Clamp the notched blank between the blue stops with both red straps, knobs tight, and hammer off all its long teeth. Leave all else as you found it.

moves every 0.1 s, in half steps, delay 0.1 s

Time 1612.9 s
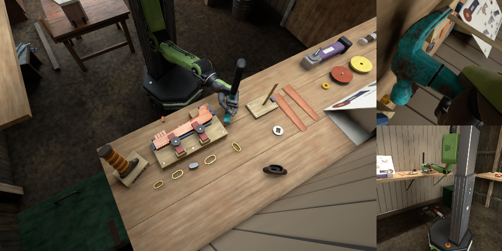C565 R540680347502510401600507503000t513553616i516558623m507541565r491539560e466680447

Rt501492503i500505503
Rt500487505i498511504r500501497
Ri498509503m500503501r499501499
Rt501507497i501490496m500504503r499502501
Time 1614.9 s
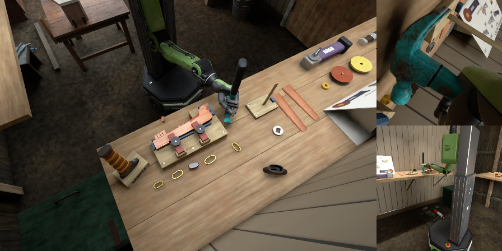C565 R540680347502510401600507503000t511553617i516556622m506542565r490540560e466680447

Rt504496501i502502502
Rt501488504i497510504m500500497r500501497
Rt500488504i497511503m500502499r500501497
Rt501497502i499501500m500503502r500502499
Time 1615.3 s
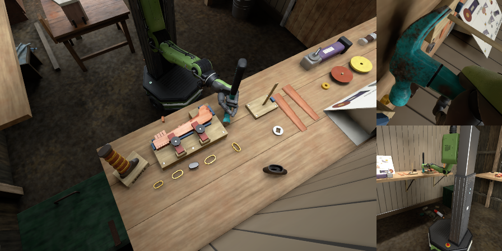C565 R540680347502510401600507503000t514546619i518564626m507540563r491539559e466680447

Rt503518492i503479491m500504503r499502500
Rt506534481i506464480m500503502
Rt505530481i504470481m500502500
Rt505519489i503479489m500501498r500501497
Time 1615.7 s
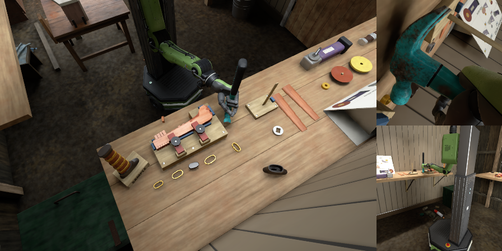C565 R540680347502510401600507503000t512553616i518556622m507542566r490540560e466680447

Rt506510494i504488495m500500497
Rt506503498i503496500
Rt504496501i502503502r500501497
Rt501487504i497511504m500500497
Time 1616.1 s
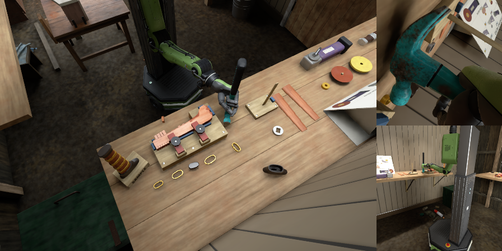C565 R540680347502510401600507503000t513552616i520557623m507541564r490539559e466680447

Ri497511503m500502500
Rt501499501i499500500m499503502r500502500
Rt503520491i503477490m499504503
Rt506534481i506463479
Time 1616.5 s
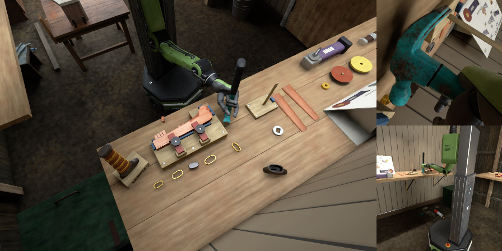C565 R540680347502510401600507503000t514545619i518564626m507541565r491540560e466680447

Rt505529482i504470481m500502500r499501498
Rt505518489i502480489m500501498
Rt506509495i503489496m500501497
Rt506502498i503497500
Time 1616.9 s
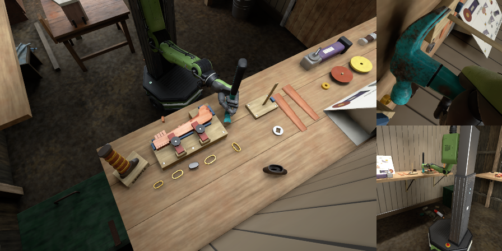C565 R540680347502510401600507503000t509554616i517554621m506542565r490540560e466680447

Rt505495501i502505503m500501497r500501497
Rt502487505i498513505m500500497
Rt501488505m500502500r500501497
Rt501499501i499499499m500503502r500502499
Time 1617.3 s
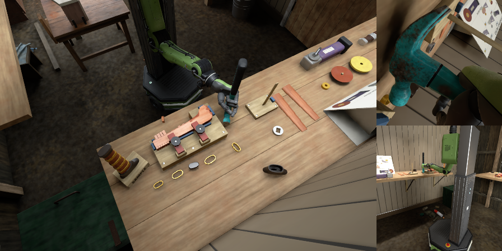C565 R540680347502510401600507503000t513545619i519564626m506541563r490539559e466680447

Rt503520491i502477490r500502500
Rt506535480i505464479
Ri504471482m500502500r500501498
Rt505518489i503480489m500501498
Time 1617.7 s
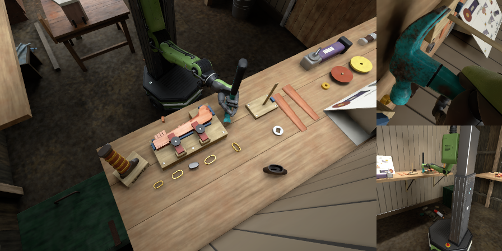C565 R540680347502510401600507503000t511554616i518555622m507542565r490540560e466680447

Rt507510494i504489496m500501497
Rt506502498i503497500
R500488502502502498500t505495501i502504503m500501497r500501497
R495466497508504500500t501487505i497512505m500501497
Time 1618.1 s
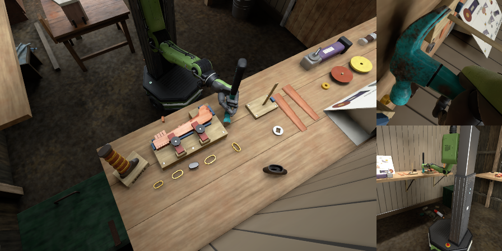C565 R540680347502510401600507503000t512553616i521555622m507541564r491540560e466680447

R487440491513508498500t501488505i498512504m500502500
R476424489517514497500t501502500i500496498m500503502r499502500
R461424490521516496500t504523489i503474488m500503503
R442430493521520496500t506536478i505462477m500503501
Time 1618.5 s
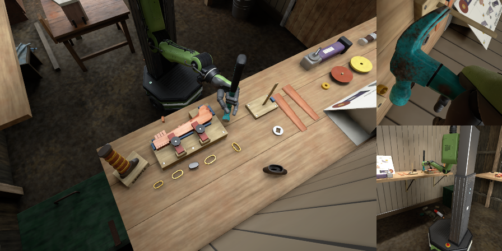C565 R535668344496519402600506497000t514546619i520561625m507542565r490540560e465676441

R431448498523522498500t505526483i500474483m500502500r500501498
R420464500522524502500t503510494i499494497m500501498
R416478504519524506500t504504498i501502504m500501498
R414490503518524512500t502498501i499509507
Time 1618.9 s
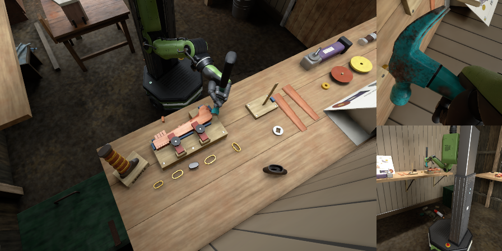C565 R522660344483531407598507484000t512558614i520544616m507542565r490540560e460673436

R416498502517524516500t499490505i497515508
R415504495517524518500t499484506i497520507
R417510488515524515500i499518506m500502499
R421516476514524513500m500503501
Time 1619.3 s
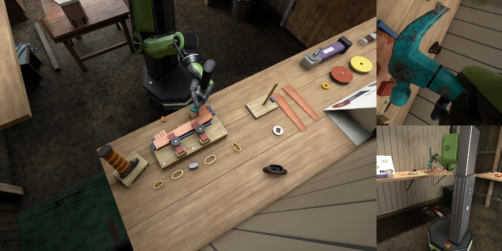C565 R501660343462539416592521468000t512547618i519562626m507541564r490540560e449669431

R429522469511522508500t502507498i501491497m500503502r499502499
R441522470507518505500t504525488i503472487
R458518475504512503500t506536479i505462477m500502500
R482510488502506500500t505526483i499475484r500501497
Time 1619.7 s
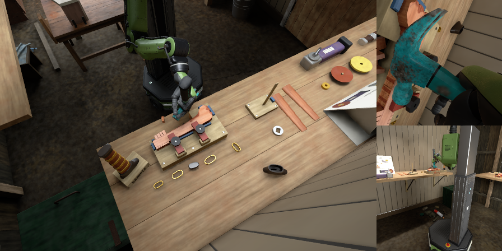C565 R485665337448540425585528456000t515557614i526548620m507542566r490540561e443666428

R498500500t503513493i499496499m500501498
Rt504507497i501501502m500501498
Rt503500501i501507504
R507498504t498493504i497515506
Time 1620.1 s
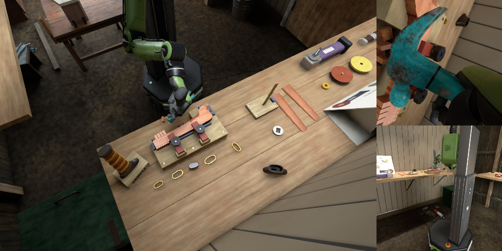C565 R483665336447540425585529455000t515559614i522543617m506542566r490540560e442666428

Rt498487506i497519507
Rt498484507i498520508
Rt499485506i499519507m500502498
Ri500516505m500503500r500501498
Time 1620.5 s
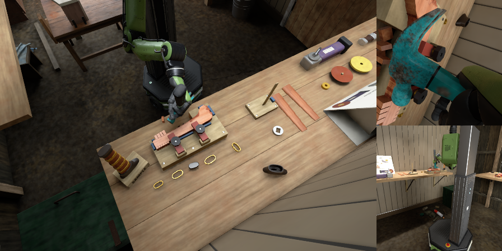C565 R483665336447540425585529455000t510550619i520558624m506542566r490540560e442666428

Rt502506497i501493497m500503502r500502499
Rt505525487i503473488m500503501
Rt507536477i505463478m500502499r499501498
Rt506525484i499475486m500501498
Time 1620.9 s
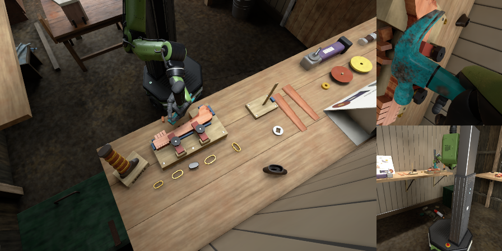C565 R483665336447540425585529455000t514558615i526548619m507542567r490540561e442666428

Rt502510495i499498501m500501498
Rt503504499i501505504m500502498r500501497
Rt503498502i501511505m500502498
Rt500490505i499516506
